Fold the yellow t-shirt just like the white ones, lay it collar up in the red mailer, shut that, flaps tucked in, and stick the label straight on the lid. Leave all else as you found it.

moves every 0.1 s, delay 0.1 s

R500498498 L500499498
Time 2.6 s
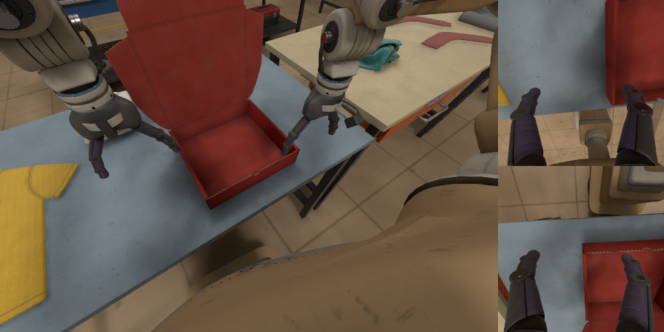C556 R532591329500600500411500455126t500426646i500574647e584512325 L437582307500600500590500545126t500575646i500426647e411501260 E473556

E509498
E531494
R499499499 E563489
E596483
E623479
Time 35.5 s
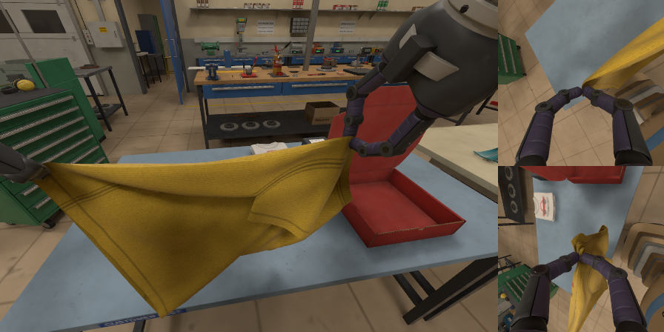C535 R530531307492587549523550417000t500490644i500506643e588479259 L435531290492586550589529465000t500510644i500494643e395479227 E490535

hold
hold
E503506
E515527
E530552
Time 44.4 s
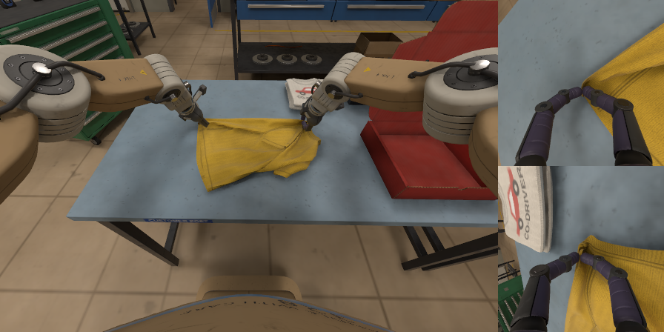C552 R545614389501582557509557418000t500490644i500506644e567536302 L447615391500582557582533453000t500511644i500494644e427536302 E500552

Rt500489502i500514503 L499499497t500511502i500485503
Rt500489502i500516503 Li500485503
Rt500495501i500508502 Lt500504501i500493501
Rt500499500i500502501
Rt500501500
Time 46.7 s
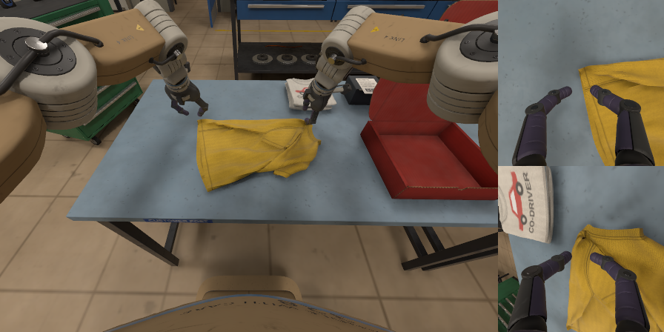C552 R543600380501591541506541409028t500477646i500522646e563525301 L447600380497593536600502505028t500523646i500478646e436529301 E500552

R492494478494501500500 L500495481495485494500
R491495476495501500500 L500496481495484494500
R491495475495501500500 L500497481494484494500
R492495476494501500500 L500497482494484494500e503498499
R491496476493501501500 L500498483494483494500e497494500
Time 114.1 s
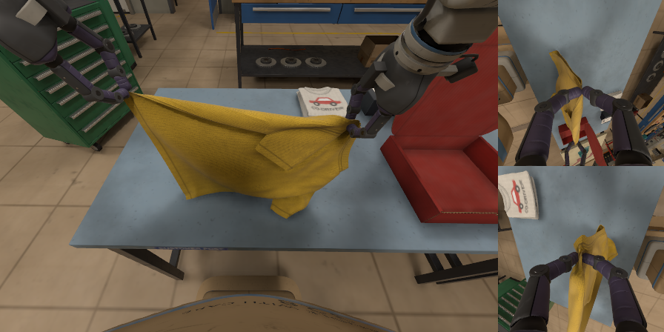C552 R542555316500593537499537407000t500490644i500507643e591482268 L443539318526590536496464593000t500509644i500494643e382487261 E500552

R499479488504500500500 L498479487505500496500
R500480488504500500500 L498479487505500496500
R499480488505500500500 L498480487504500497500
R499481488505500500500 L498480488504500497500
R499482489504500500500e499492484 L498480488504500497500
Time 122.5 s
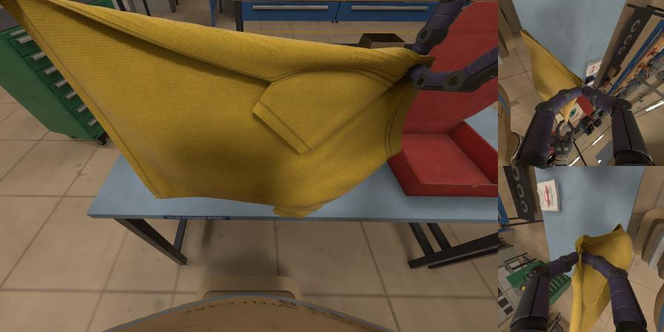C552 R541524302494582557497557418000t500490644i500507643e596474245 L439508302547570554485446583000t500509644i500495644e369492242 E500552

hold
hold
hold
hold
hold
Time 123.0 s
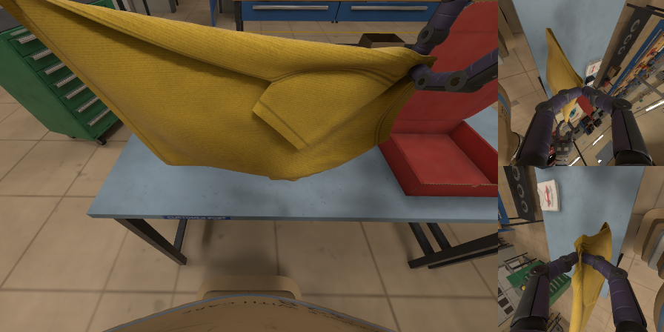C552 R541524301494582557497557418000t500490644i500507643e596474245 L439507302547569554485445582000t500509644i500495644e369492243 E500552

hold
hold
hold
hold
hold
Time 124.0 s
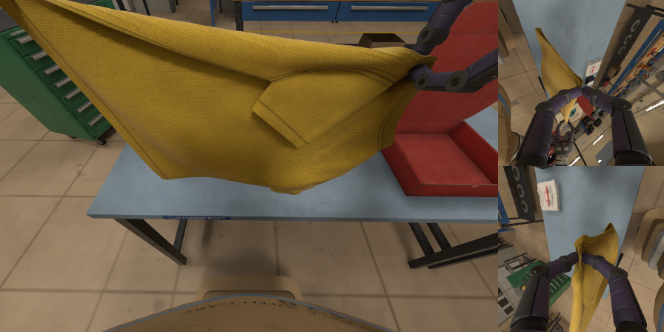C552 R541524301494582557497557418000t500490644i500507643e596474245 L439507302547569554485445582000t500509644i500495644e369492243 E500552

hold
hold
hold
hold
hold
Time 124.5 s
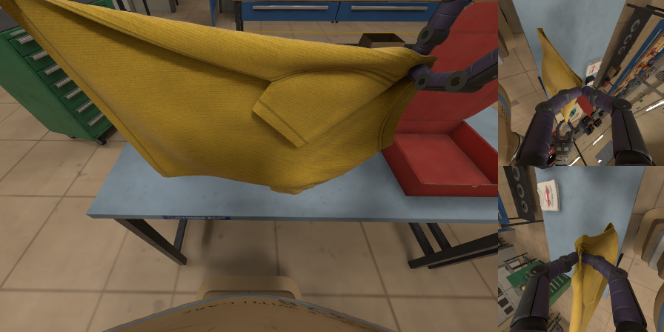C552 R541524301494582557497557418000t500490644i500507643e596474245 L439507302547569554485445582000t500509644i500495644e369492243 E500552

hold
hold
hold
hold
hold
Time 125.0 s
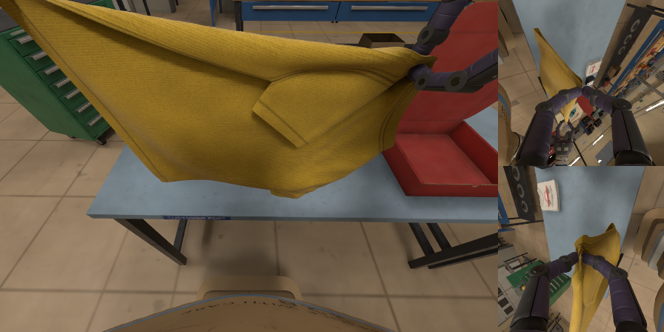C552 R541524301494582557497557418000t500490644i500507643e596474245 L439507302547569554485445582000t500509644i500495644e369492243 E500552

hold
hold
hold
hold
hold
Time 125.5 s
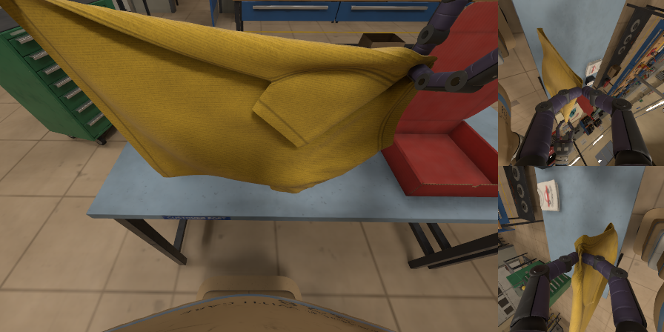C552 R541524301494582557497557418000t500490644i500507643e596474245 L439507302547569554485445582000t500509644i500495644e369492243 E500552

hold
hold
hold
hold
hold
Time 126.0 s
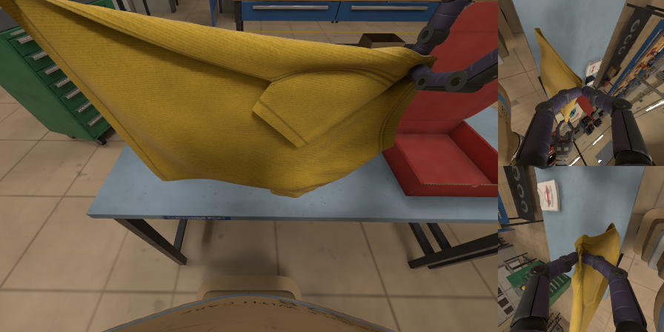C552 R541524301494582557497557418000t500490644i500507643e596474245 L439507302547569554485445582000t500509644i500495644e369492243 E500552

hold
hold
hold
hold
hold
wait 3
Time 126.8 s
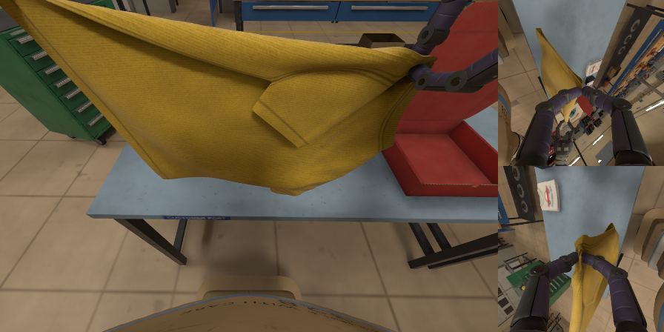C552 R541524301494582557497557418000t500490644i500507643e596474245 L439507302547569554485445582000t500509644i500495644e369492243 E500552

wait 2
R501502500 L501502500500500501500
R501506502500500499500 L501505502500499502500
R501509504500501498500 L501508504500499503500
R500510504500501498500 L501510504500499504500
R500510504500500498500 L501511504500499505500
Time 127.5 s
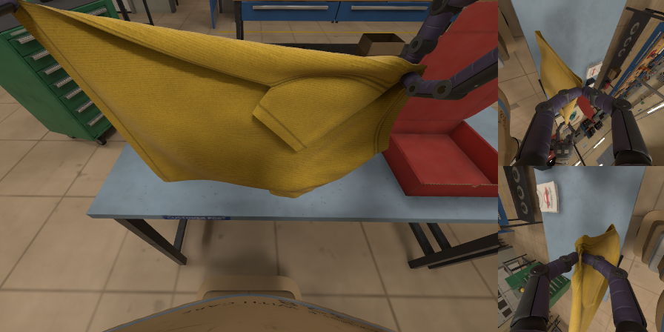C552 R541528303496582557498557418000t500490644i500507643e595474247 L440511304544571555487445582000t500509644i500495644e369492244 E500552

R501511505500500498500 L501510505500499504500
R501511505 L501510505500499504500
R500511504500501498500 L501510504500498504500
R501508503 L501508503500498503500
R501506503 L501507503500499503500
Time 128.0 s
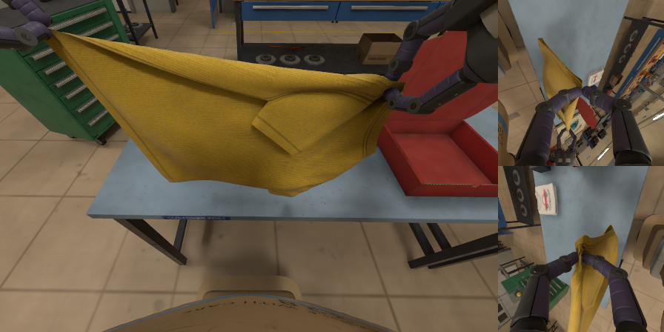C552 R541534306500582557499557418000t500490644i500507643e593475252 L440518307537575556488444582000t500509644i500495644e371490246 E500552

R501504501501500499500
hold
R501499498500500500500
hold
hold
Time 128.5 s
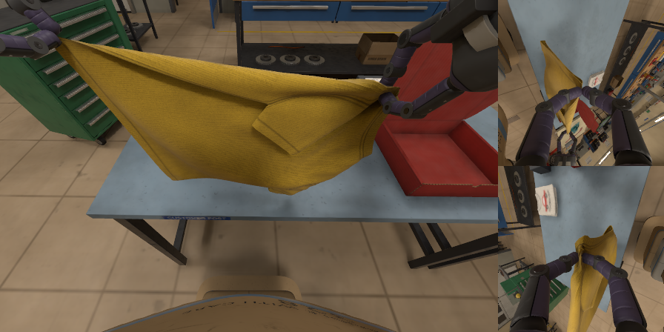C552 R541536307500582557499557418000t500490644i500507643e593475253 L440519308535575556489444582000t500509644i500495644e371490247 E500552

B503500500
B512500500
B523501501
B532501501
B535501500
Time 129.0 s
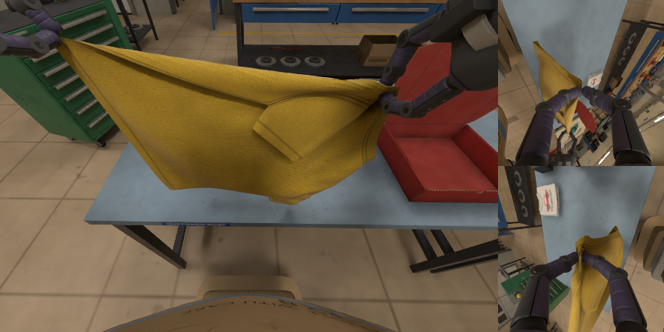C552 R541536307500582557499557418000t500490644i500507643e593475254 L440519308535575556489444582000t500509644i500495644e372490248 E500552

B532501500
B525501501
B514501501
hold
hold
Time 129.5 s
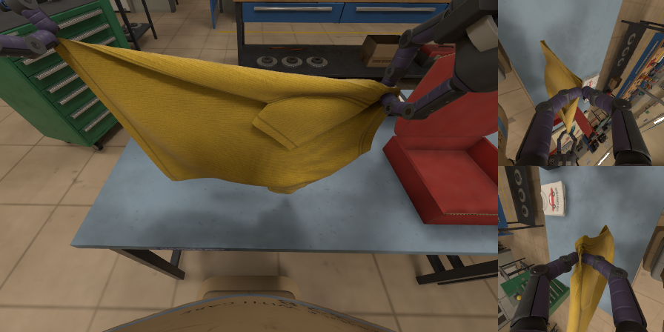C552 R541536306500582557500557418000t500490644i500507643e593475252 L440518307536575556489444582000t500509644i500495644e371490246 E500552

hold
hold
hold
hold
R500498498
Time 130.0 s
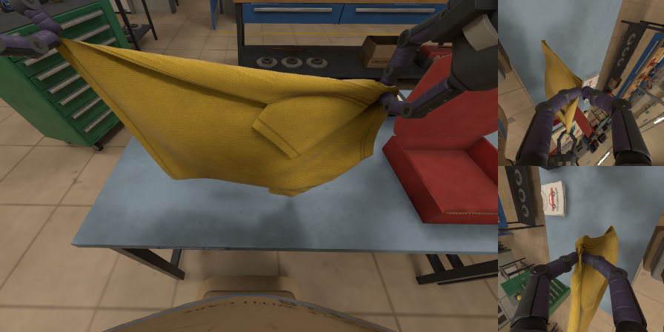C552 R541536307500582557499557418000t500490644i500507643e593475252 L440519308535575556489444582000t500509644i500495644e371490247 E500552

hold
hold
hold
hold
R501503500 L501503500500500501500
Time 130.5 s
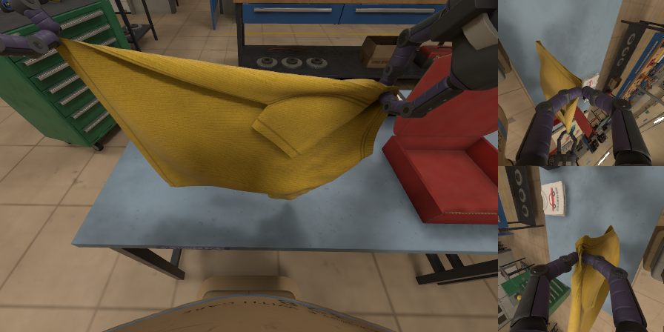C552 R541536307500582557499557418000t500490644i500507643e593475253 L440519308535575556489444582000t500509644i500495644e371490247 E500552

R501507501 L501507501
R501509502 L501509502500500501500
R500510503 L501509503500500502500
R500510504 L501509504500499502500
R501509506 L501508505500499502500
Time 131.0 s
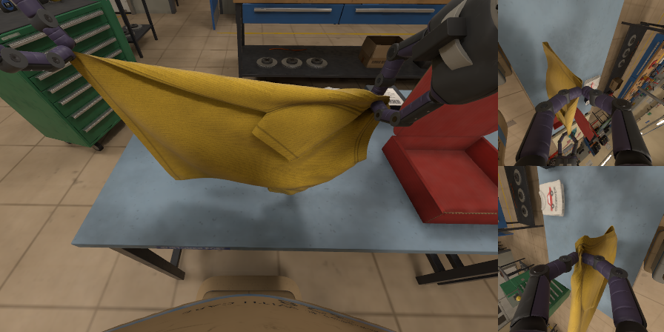C552 R541542309500582557499557418000t500490644i500507643e592476256 L440525310533576556490444582000t500508644i500494644e372491249 E500552

R501508507 L501508507500500502500
R501508508 L501508508500500502500
R501508510 L501508510500499502500
R501508512 L501507512500499502500
R501507513 L501506513501499502500
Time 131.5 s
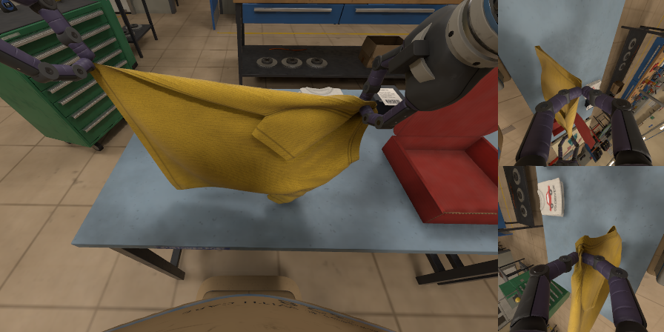C552 R541546315500582557499557418000t500490644i500507643e592478262 L440529315530578555491444583000t500508644i500495644e373491254 E500552

R501506514 L501505513501499502500
R500504513 L500504513500500502500
R500504513 L500503514500500502500
R501502514 L501502513501499502500
R501501513 L501501513501499502500i500527483
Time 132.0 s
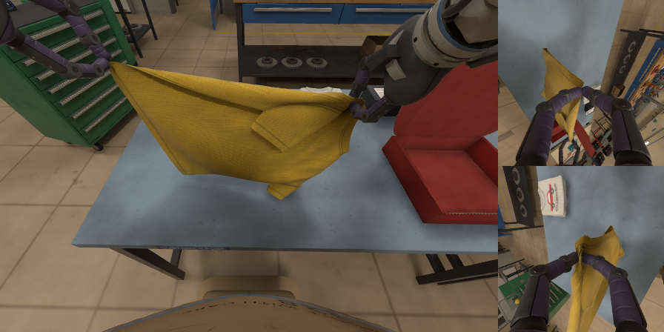C552 R541549323500582557499557418000t500490644i500507643e590481267 L440532323526579556493444582000t500506643i500498642e377490258 E500552

R501500512501500500500e496501505 L500500512t500482490
R501500510e496501503 L500500510
R500498505501500500500e498502503 Lt500501503i500498504
L501499500
Lt500499502i500499503
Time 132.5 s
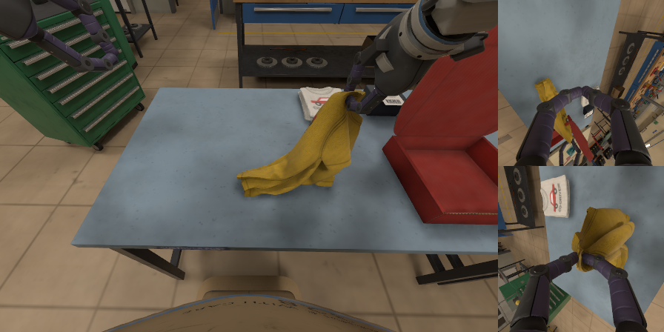C552 R541549327501582557499557418000t500490644i500507643e589482268 L440533328525579556493443582000t500509646i500495646e378490261 E500552

L501498499500500501500t500496498i500504498
Lt500485493i500519490
Lt500482490i500525485
Lt500489495i500515493
Lt500497499i500504499
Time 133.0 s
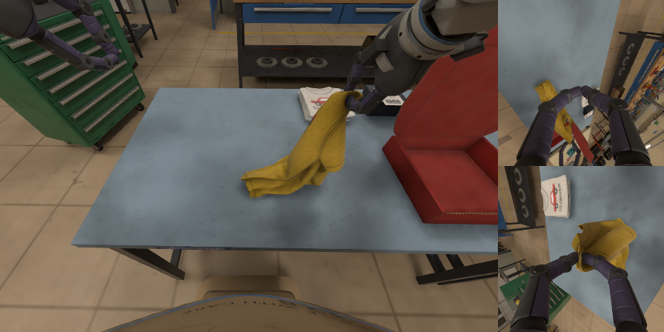C552 R541549327501582557499557418000t500490644i500507643e589482269 L440532328525579556493443582000t500507646i500496646e379489261 E500552

Lt500498499i500503499
hold
Lt500498498i500503498
hold
hold
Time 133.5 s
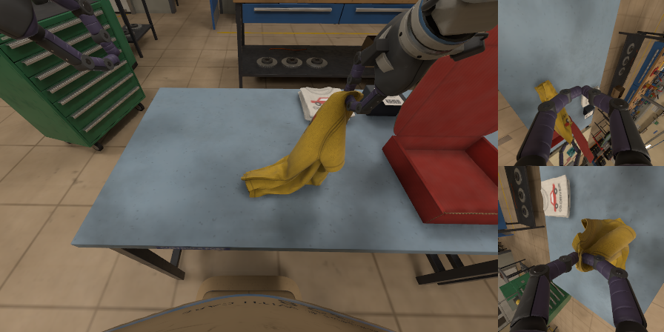C552 R541549327501582557499557418000t500490644i500507643e589482269 L440532328525579556493443582000t500508646i500495646e379489261 E500552

hold
hold
hold
L503505497501501499500t500498499
L505512495502503498500t500501500i500498500
L506515495502503497500t500507500i500491501
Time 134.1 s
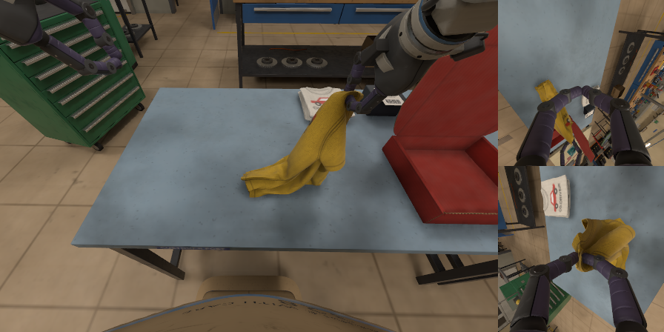C552 R541549327500582557499557418000t500490644i500507643e589482269 L441535327527578557494442582000t500509646i500495646e377491261 E500552

L507516494502504497500t500510500i500487501
L508519494502504496500
L509520494502504496500
L510521493502505496500
L510522493503505496500
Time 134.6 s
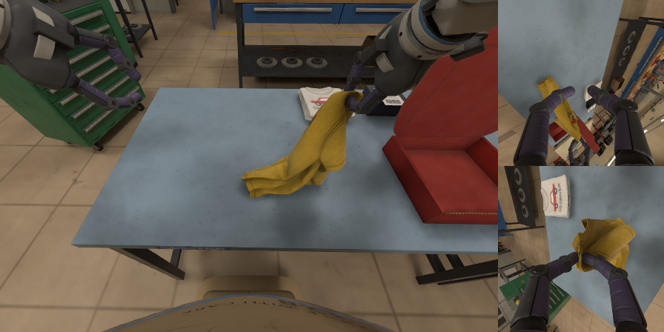C552 R541549327500582557499557418000t500490644i500507643e589482269 L446547324537573557496439579020t500519646i500482647e372499263 E500552

L511524493503505495500i500501500
L512525493503506495500i500501500
L513526493503506495500t500499501e493518505
L514527493503506495500
L514527493503506495500t500499500
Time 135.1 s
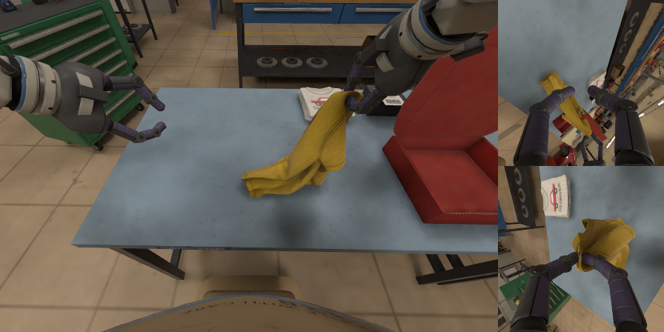C552 R541549327501582557499557418000t500490644i500507643e589482269 L453562321549566557499435576018t500518646i500483647e367509266 E500552

L515526494503506495500e496517507
L516520493502506496500e505491501
L510512496501504497500e512467492
L504508498501502498500e517464492
L502507500502501498500e517471496
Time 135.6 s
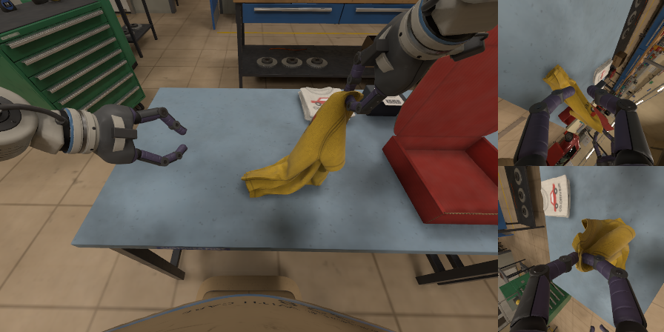C552 R541549327501582557499557418000t500490644i500507643e589482269 L459571320557561555500433574018t500518646i500483647e371502266 E500552

L502507500502501498500e511488503
L504508499502502498500
L509515497502504497500
L514523496503505496500e490541522
L516526496503504496500e491548523
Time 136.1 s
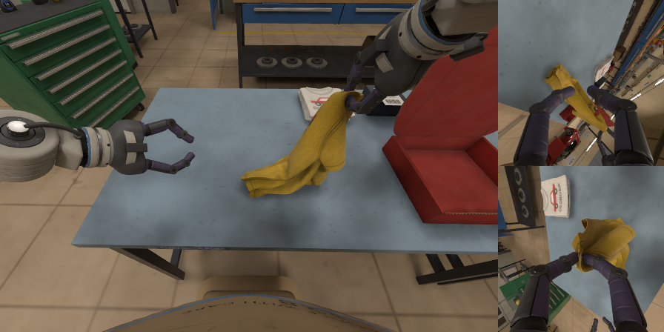C552 R541549327501582557499557418000t500490644i500507643e589482269 L464581319563556554501430571018t500518646i500483647e372507272 E500552

L517527497e496548523
L517527497501501499500e504543522
L518526497e505540519
L518525497e507543517
L517523497e509538513
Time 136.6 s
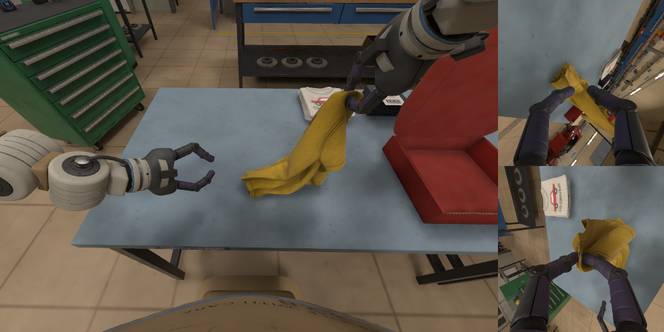C552 R541549327501582557499557418000t500490644i500507643e589482268 L473596318564554554501429571018t500518646i500483647e374531283 E500552

L517522497
L517519498
L515516499
L514515499
L514513503
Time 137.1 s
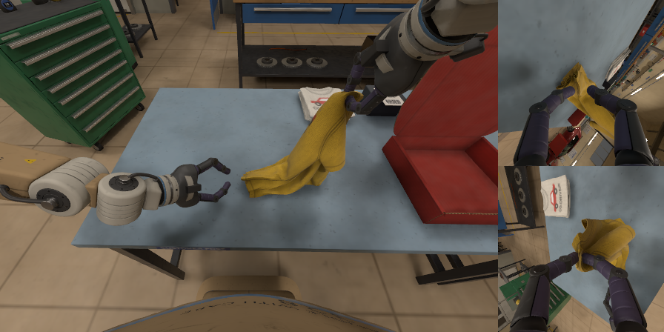C552 R541550327501582557499557418000t500490644i500507643e589482268 L481606318565554554501429571018t500518646i500483647e381545289 E500552

L513511507
L512508509
L511506510
L507503506
hold
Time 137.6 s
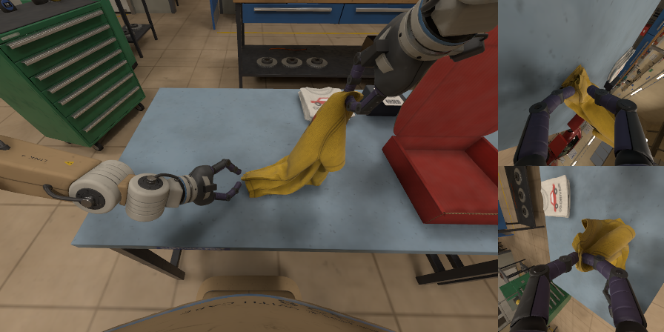C552 R541550327501582557499557418000t500490644i500507643e589482268 L486610322565554554501429571018t500518646i500483647e388548293 E500552

L500499499
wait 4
L500499500
hold
hold
hold
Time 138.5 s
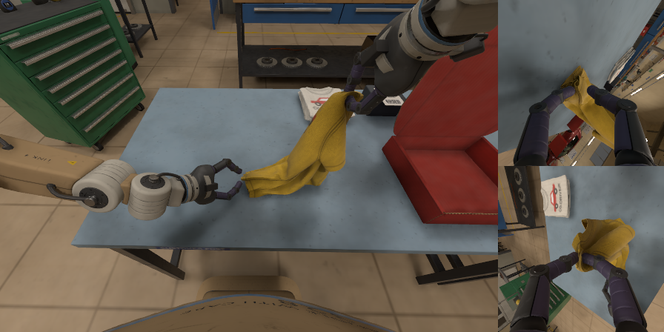C552 R541550327501582557499557418000t500490644i500507643e589482268 L486610323565554554501429571018t500518646i500483647e388548293 E500552

L502500500
L503501501
L504502502
L505502502
L505502502
L505503502
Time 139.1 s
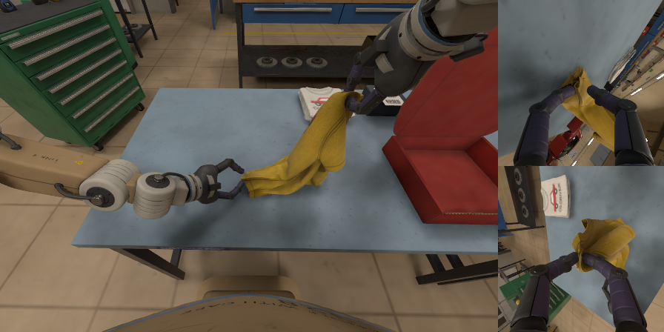C552 R541550327501582557499557418000t500490644i500507643e589482268 L489612324565554554501429571018t500518646i500483647e390549294 E500552

L504502502e507499504
L503501501
L502500500
hold
hold
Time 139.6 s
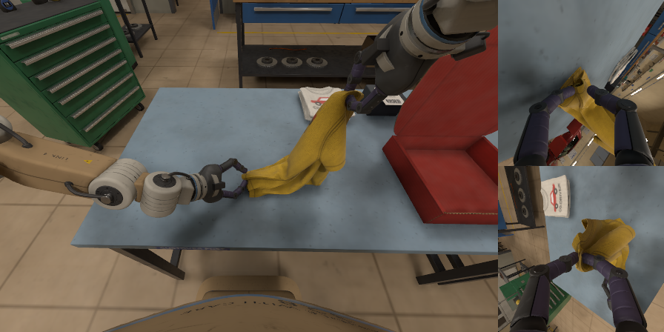C552 R541549327501582557499557418000t500490644i500507643e589482268 L490613325565554554501429570018t500518646i500483647e392549295 E500552

Lt500495500i500505500
hold
Li500506500
Lt500495500i500506500
Li500506500
Lt500495500i500506499
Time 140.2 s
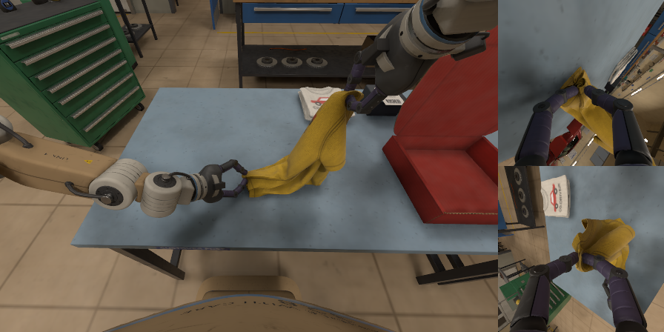C552 R541549327501582557499557418000t500490644i500507643e589482268 L490613325565554554501429571003t500510646i500490647e392549295 E500552

Lt500495500i500506499
Lt500495500i500506500
Lt500494500
Lt500497499i500503499
Lt500487494i500518491
Lt500478488i500531482
Lt500472483i500539473
hold
hold
hold
Li500539474
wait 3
L499495499
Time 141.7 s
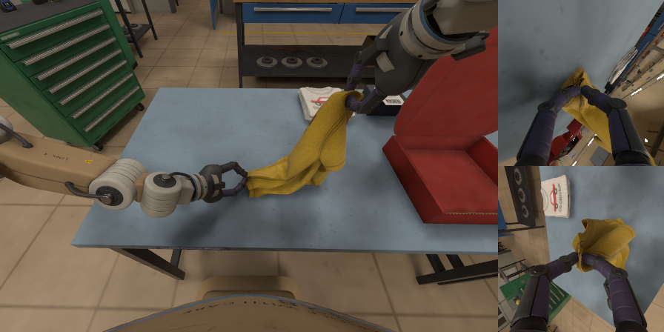C552 R541549327501582557499557418000t500490644i500507643e589482268 L490613325565554554501429571000t500507647i500492648e392549295 E500552

L497492499
L496489500
L496488499
L495487499
L495487499
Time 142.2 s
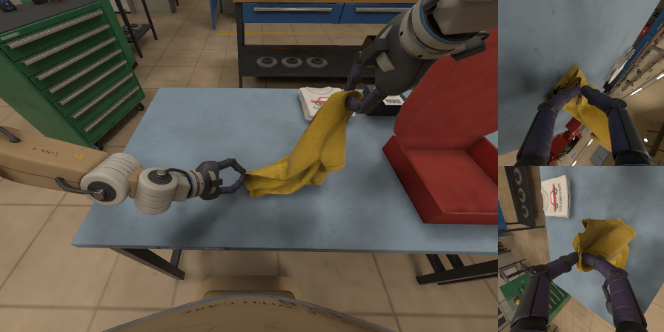C552 R541549327500582557499557418000t500490644i500507643e589482268 L488608325565554554501429570000t500507647i500492648e390545294 E500552

L496486499
L495488499
L496489499
L497491499
L498494499
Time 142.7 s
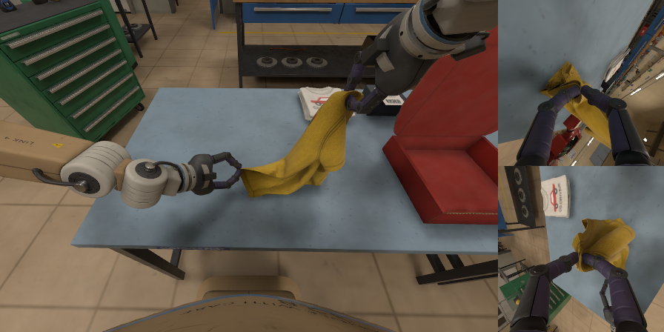C552 R541549327501582557499557418000t500490644i500507643e589482268 L486602325565554554501429570000t500507647i500492648e387540293 E500552

L500497499
hold
hold
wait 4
R500497499 L495496500498500501500
R500496499e498496497 L490493500497499501500
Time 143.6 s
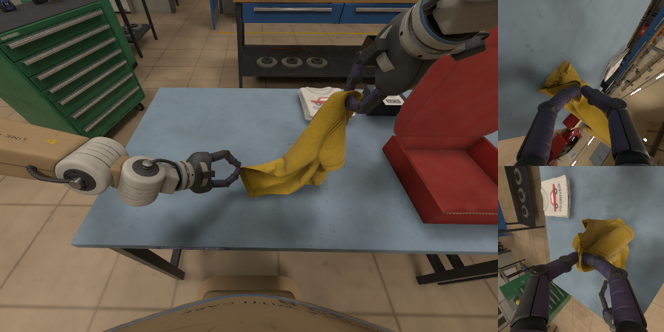C552 R541549327501582557499557418000t500490644i500507643e589482268 L485601325564555553501430571000t500507647i500492648e387538293 E500552

R500496499e497495495 L488491500496498501500
R500495500e497496496 L488491501495499502500
R501495500e498498498 L487490502495499502500
R501495500 L485489502495498503500
R500496500 L485488501495498503500
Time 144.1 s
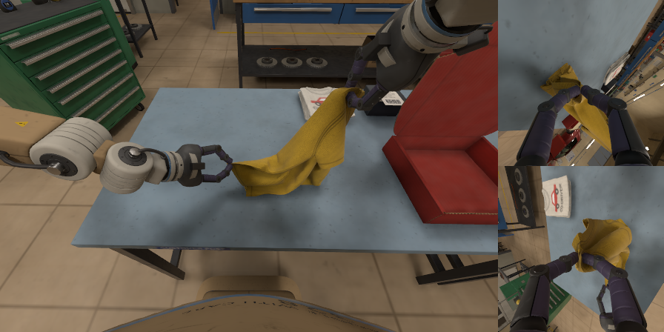C552 R541548328501582557500557418000t500490644i500507643e589480266 L478598326562560550501436576000t500507647i500492648e383529290 E500552

R500495500 L485487501494498502500
R500495499 L484485501494498503500
R500495499 L484485500494498503500e495477490
R501494499 L483483500493498503500
R501494499 L483481501493498503500
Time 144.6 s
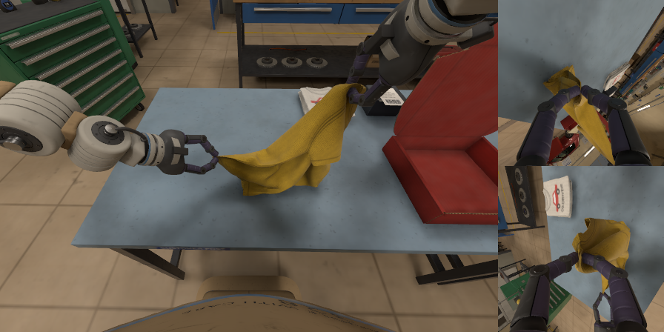C552 R541546328501582557499557418000t500490644i500507643e588479265 L470591327557568545500444583000t500507647i500492648e379518284 E500552

R500495499 L484480501493497503500
R500495499 L484479501493497503500
R501494499 L483478501493498504500
R501494499 L483477501492498504500
R500493499 L484475501492498503500
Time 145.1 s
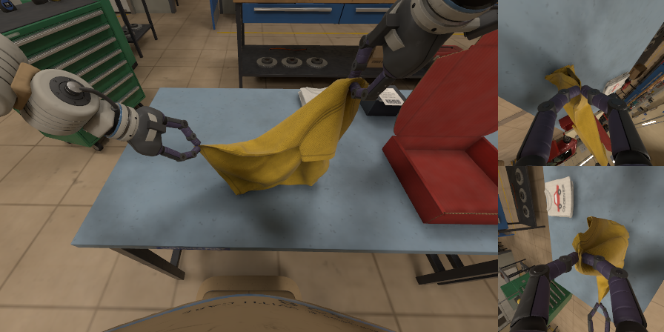C552 R541543328501582557499557418000t500490644i500507643e588479264 L459579328550578537499457590000t500507647i500492648e376509277 E500552

R500493499 L485474501492498503500
R500494499 L486472500492497504500
R501494498 L487472500492497504500e508481493
R501494498 L487470501492497504500e509480493
R501494498 L488470500493498503500e510483495
